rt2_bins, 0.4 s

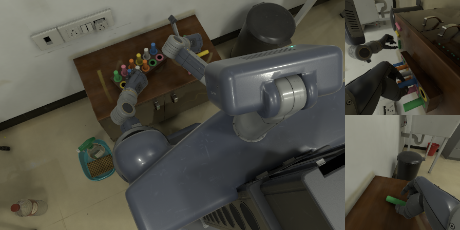R 557 -187 437, 49 -8 -87, -16 -99 0, 17, tips 15 25 124, 15 70 125, 7 44 74, -10 40 66, -21 39 59. L 485 116 473, 85 10 -52, -12 99 0, 5, tips 15 -33 124, 16 -61 125, 7 -45 63, -10 -42 57, -22 -41 51. Base. Camera -32 219 1479, 28 -17 -95, -43 -90 4

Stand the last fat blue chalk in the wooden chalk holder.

0 129 128 112 128 128 128 220 128 130 128 128 126 128 128 128 128 128 128 128 128 128 128 128 128 119 128 128 128 248 127 134 130 127 123 130 128 128 128 128 127 128 128 128 128 128 128 128
